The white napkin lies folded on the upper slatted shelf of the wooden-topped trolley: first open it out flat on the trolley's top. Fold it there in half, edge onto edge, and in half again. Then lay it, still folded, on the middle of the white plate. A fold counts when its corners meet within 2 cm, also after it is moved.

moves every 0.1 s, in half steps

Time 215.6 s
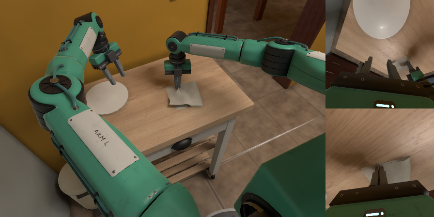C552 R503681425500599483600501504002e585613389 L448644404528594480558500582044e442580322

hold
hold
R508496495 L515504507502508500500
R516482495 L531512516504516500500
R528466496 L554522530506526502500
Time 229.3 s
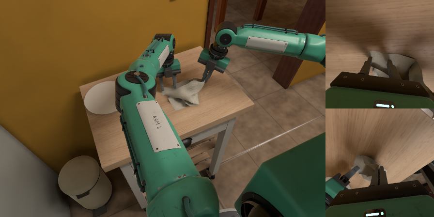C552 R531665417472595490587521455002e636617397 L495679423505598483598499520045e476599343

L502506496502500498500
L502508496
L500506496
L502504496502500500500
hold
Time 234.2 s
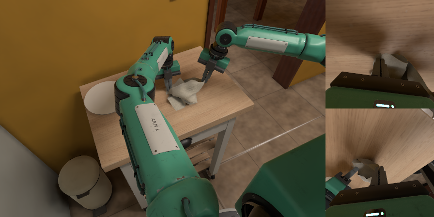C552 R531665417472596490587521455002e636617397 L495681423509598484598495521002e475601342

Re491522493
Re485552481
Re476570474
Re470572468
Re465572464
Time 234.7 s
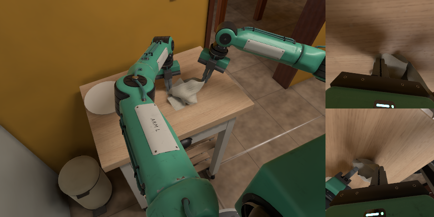C552 R531664417472595490587521455002e633629392 L495681423509598484598495521002e475601343

Re461568463
Re455566459
R498500496e451562458
Re447558456
Re443552456
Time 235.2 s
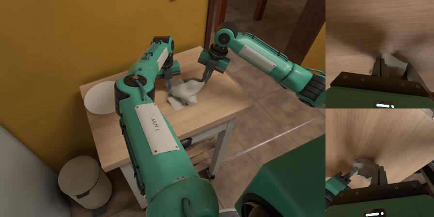C552 R531665417472595490587521455002e622646381 L495681423509598484598495521002e475601343

Re440546454
R500500498500500498500e436540453
Re434534453
Re432528453
R498496500e439516462 L498500496500498500500
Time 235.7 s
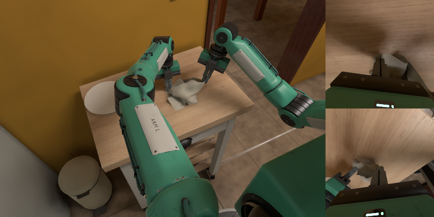C552 R531665417472595490587521455002e606657368 L495681423509598484598495521002e475601343

R497488508500504498500e459498487 L492486501500488500500
R493476519500510496500e479478518 L484462505500474500500
R490460529500514494500e491458543 L479434512500460500500
R487448537499518492500e492442557 L475414514502450500500
R483438547497522492500e489428563 L473406516502444500500
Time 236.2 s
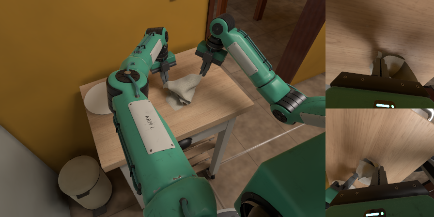C552 R529658423476597491583516447002e601651373 L491669425512598487589495546002e471595342

R482432553497524492500e480420562 L469406516502442498500
R482430555497524492500e472416554 L469408518500444498500
R480432556497524492500e465416545 L467410520500444500500
R480434558500526494500 L469414520502444500500
R480436562502526498500 L465420521504442500500
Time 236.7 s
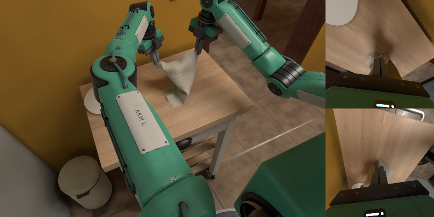C552 R524641439481598493571509430002e594630385 L483646431517598496554494584002e466583340

R479438562504524500500 L462426523504442498500
R477440564504524502500 L460430525506442500500
R479442568506524502500 L460438525506444500500
R479442568506524504500 L458440525508444499500
R477442566508524503500 L458444527508444499500e527476512
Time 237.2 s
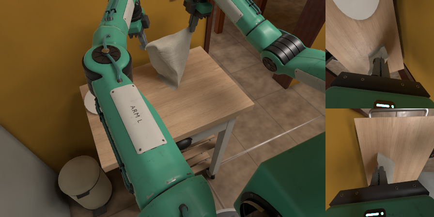C552 R517626456480598500554511416002e585608391 L472629439517598510506489599002e465576339

R479446564506522504500 L456444527508444501500
R482452553506518504500 L458444525506444502500
R487462543506516504500 L463450521506450502500
R492474527506512504500 L473460514506462502500
R501484512504508502500e470394476 L482474505504474500500
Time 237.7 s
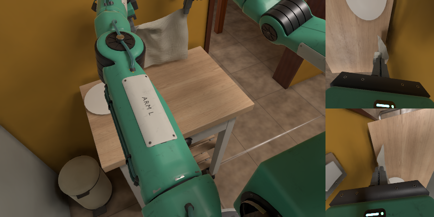C552 R513616470478597507540515410002e577580390 L462617446510597521464484592002e474570343

R504494500e478428478 L494486498
Re489464489 L503496492e523508508
L505500488500500502500
hold
hold
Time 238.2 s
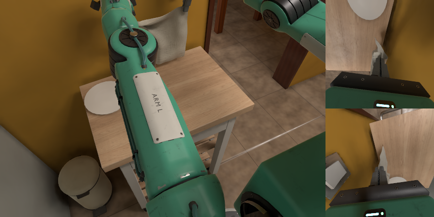C552 R512614472478597509538517409002e574570387 L460615448508597522457483589002e479570345

hold
hold
R509498487
hold
hold
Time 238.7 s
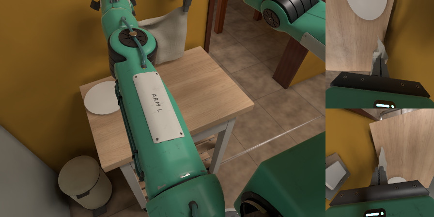C552 R512614472478597508538517409002e573569387 L460615448508597522457483589002e479570345

hold
hold
hold
hold
hold
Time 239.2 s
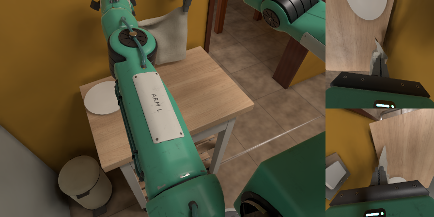C552 R512614472478597508538517409002e573569387 L460615448508597522457483589002e479570345

hold
hold
R507504487e515560519 L505504484
R510510479 L508510477
R514518477 L506512473
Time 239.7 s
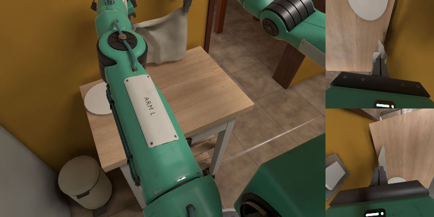C552 R513615471478597509538517409002e577581390 L460616446508597522457483589002e471570341

R516520471 L512514469
R521528456 L517524457e435494463
R528542444 L522536444
R531554434 L527548436
R535566427 L533562429
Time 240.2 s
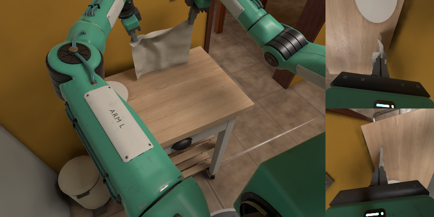C552 R518624460477597509538518409002e588610392 L465624435508597523457482588002e451568329

R534574423496498498500 L533568427498500498500
R534574423 L535570427e457518465
R532574423496500498500 L535570429496500498500e465516466
R534574423496500498500 L535570427496500498500e470518470
R534574423e556572470 L535570429
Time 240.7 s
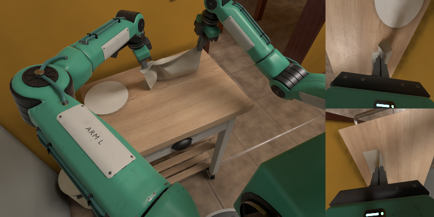C552 R527644440478597507538515409002e599637383 L474642417509597521456484589002e439571318

R534574423e581554484 L533570429498500498500
R535574425498500500500e596536493 L533570429
R533574427e598524497 L535570429
R529568434502500502500e590522491 L533562433502500502500
R527566438506502504500e572532475 L529558436504500504500
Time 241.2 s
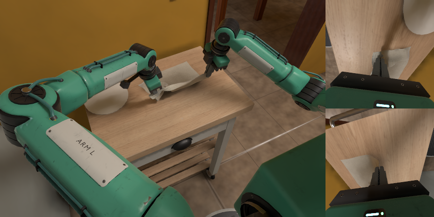C552 R535663422479597507539515409002e623648380 L482661399509597521456485589002e432576311

R526562440510502505500 L528552440508498505500
R526560444510502505500 L526548442512498505500
R523550452508502505500 L523540452512498505500
R517540463506502504500 L517530463508498503500
R512526473504500502500 L514522475
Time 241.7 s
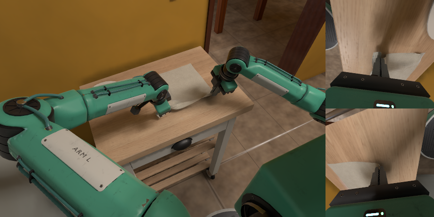C552 R541676409475596515536523410002e637657370 L488671387505595530456475586002e429580307

R509516481502500500510 L508516479502500500504
R505504488502500500504 L505504488
R503494492500500500516 L503494492500500500524
R504484496 L502484496
R504474496500500500527 L502476496500500502518
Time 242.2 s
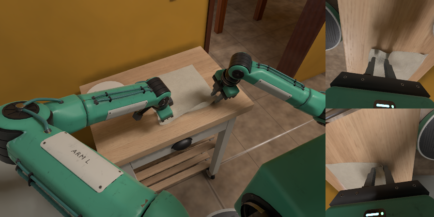C552 R542678405474595516536525410028e639658368 L489673383505595531455474586027e428581306

R503452492 L506458494
R505430490500500500505 L507438489500500500504
R502418504496500498500 L498424496496500498500
R498416524492498497504e478444558 L489420509494502496505e499456490
R490422551488496495500e484410581 L472428532488502495500
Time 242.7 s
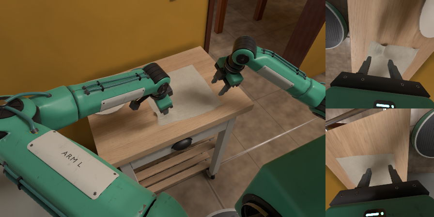C552 R543661406475596514537522410051e635652376 L489658383505596529456476587051e427573303

R489430573485496493500e489388589 L458436551483502491500
R486434581481498493500e484380583 L451442564481504491500
R486434581481498493500e477380570 L450444562483504491503
R487436573483498493500e464402551 L456448555485504491500
R491442565488498495504e458422535 L459454547485502493500
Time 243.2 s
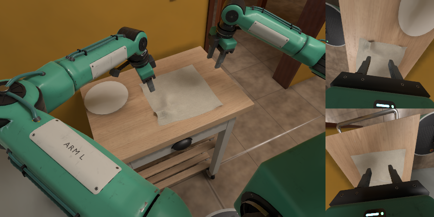C552 R539644427482598498540506409051e630623395 L477643398513598514457493590054e431569307

R491456547490498497500e462444523 L469466536490502495500
R494470533494498498500e473454516 L482476523494502496500
R499486514e485474509 L491488511
R500492504500500500500
hold
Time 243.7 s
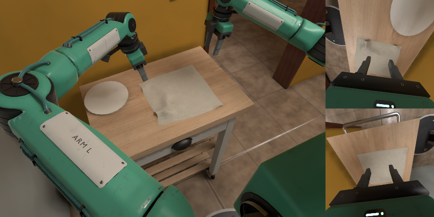C552 R537638435484598492541500409055e625613399 L471638404516598508459500591054e434569312

hold
hold
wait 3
R500498500
R498498502 L502496500
hold
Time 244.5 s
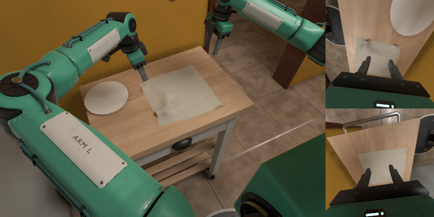C552 R537638435484598492541500409055e625613399 L472638404516598508458500591054e434569312

L502498498
hold
hold
R500504498 L509510487500500500497
R498510498 L518524475500500500488
R498518494 L527542462
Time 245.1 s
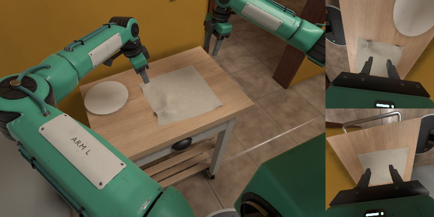C552 R537639435484598492541500409055e625613399 L474641401516598508458500591042e433570311

R497522492 L533556455500500500488
R499528490 L538568447e489526491
R497534488 L540574443500500500488e491524493
R497540488 L542576443e494524494
R495544486 L542576443500500500492
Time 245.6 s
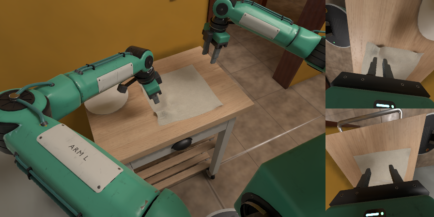C552 R536649433484598493541500409055e625618397 L484660388516598508458500591009e430575307

R495546486 L540570447
R497544486 L535562453
R497540488 L524552466498500502500
R497534488 L514540479
R497528490 L507534489
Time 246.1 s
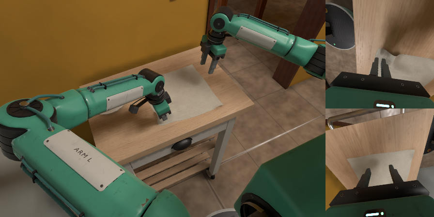C552 R534659430484598492541500409055e626623395 L490674379515599507458500591009e430582307

R499522492 L502534496500500500503
R500514494 L502532498500500500503e507518510
R500510496 L502526498500500500496e507510510
L500512498e504508506
L500504498e500506500
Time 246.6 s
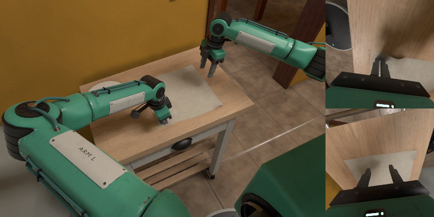C552 R534663429484598493541500409055e626625394 L491680379516599507458500591006e430585309

hold
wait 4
L500502498
L503502492500500500500
L507500481
L508500475
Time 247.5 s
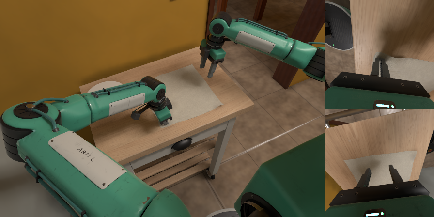C552 R534663430484598492541500409055e626625394 L491680377516598508458500591006e430585308

R502498496 L508502473
L506502475
L506502477
L505504484
L503504490
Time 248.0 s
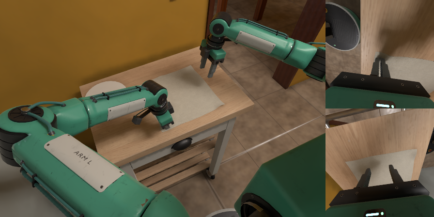C552 R534663429484598493541500409055e626625394 L493680373516598508458499591006e428585306

hold
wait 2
L502488494
L500472496
L495456508
L490448523500500500505
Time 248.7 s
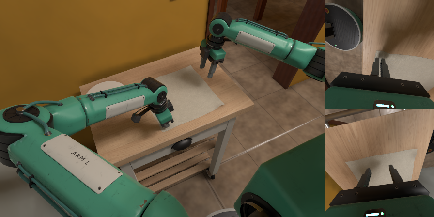C552 R534663429484598492541500409055e626625394 L492676373516598508458500591006e428582305

L478454550e509482513
L465466573500500500514e518492527
L458472585e525502536
L458474585500500500515e527506538
L459474575e527504536
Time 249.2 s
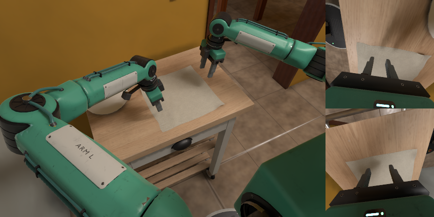C552 R534663429484598492541500409055e626625394 L483667391516599507458500591040e432580311

L467476565500500500515e527506534
L475482546e522510528
L484488531e515504517
L493494515
hold
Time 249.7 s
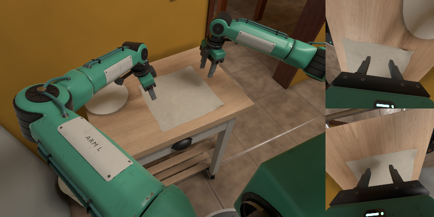C552 R534663429484598493541500409055e626625394 L477663403516599506458501591055e436580316

hold
hold
R502512496 L500514494
R502526494 L497530488
R501540492 L499540488500498500500
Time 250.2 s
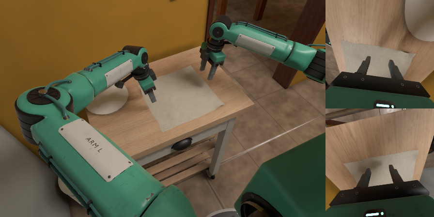C552 R534667429484598492541500409055e626627393 L477668402516599507458501591055e436582316

R499540492500498500500 L499540490
R497538492 L504536496
R498532494 L506534498
R496530494 L508530499
R494530494 L508528499e513518515
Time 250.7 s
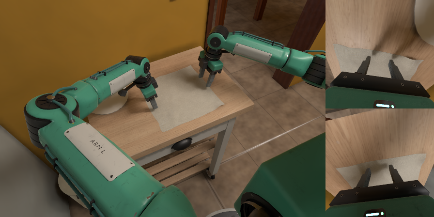C552 R533676428484598492542500409055e626631391 L478677401516599507457501591055e436588316

R494528494 L508526501e513514513
R496522496 L506522502
R498512496 L504512500
L502504498
hold
hold
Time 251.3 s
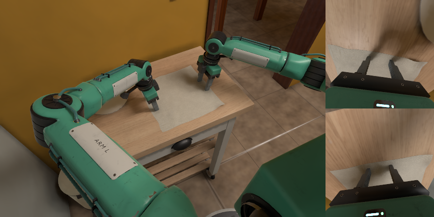C552 R532681427484598492542500409055e625633390 L479681402516599507457500590055e438590318

L502504498500500500500
hold
R500498502
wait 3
R502500498
R502504498 L502506498
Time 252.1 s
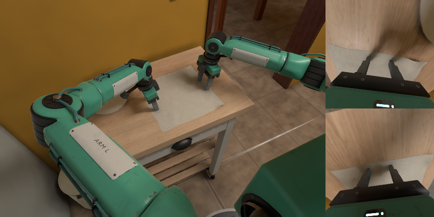C552 R532681427484598492542500409055e624633390 L479681402515599507457500590055e438590318

R502508498
R500510500 L502508498
R502512500
hold
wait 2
L502510498
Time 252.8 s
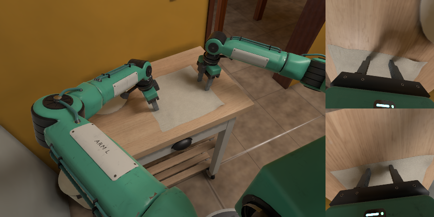C552 R532681427484598492542500409055e624633390 L479681402515599507457500590055e438590318

R502510498500500498490 L502510498500502500490
hold
R502510498500502500490 L502508498500502500490
R502510498500502500490 L502508498500500500490
R502510498500502500490 L500508496500500500490
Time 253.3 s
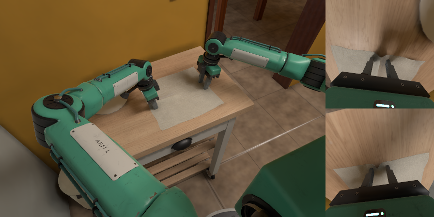C552 R532681427484598493541500409036e624633390 L479681402515599507458500591036e438590318

R502508498500502500490 L500510498500502500490
R502508498498502500490 L500508498500502500490
R502510500498502498490 L500510498500502500490
R502510500500500498490 L500508496500500500492
R502508498500500500492 L500508496500500500492
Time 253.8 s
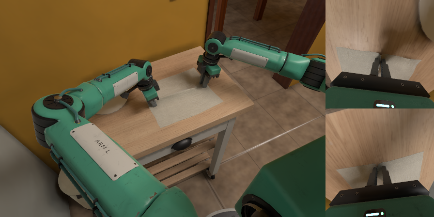C552 R532681427485599492540499409015e624633390 L479681402516599507459500591007e438590318

R502508498500498500492
L500508496498498500495
R502508496500498500495 L500506496
hold
L500508496500498500500
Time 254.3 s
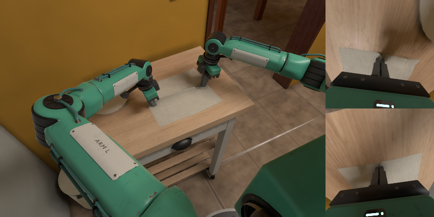C552 R532681427484598493542500409002e624633390 L479681402516599507459500591002e438590318

hold
hold
R502508498
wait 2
R508492493 L506494494
R513474491 L511474489
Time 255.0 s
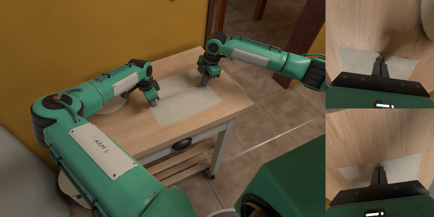C552 R533680427484598492542500409002e625633390 L479680402516599507458500591002e438590318

R521444486500498500500 L521444486
R527420480 L529420482e492456495
R538412475498498498500e513484509 L538412475498500498500e496452496
R546416471494498496500e533472512 L546414473494500496500e498456498
R559430464492498495500 L560430466490502495500e506468506
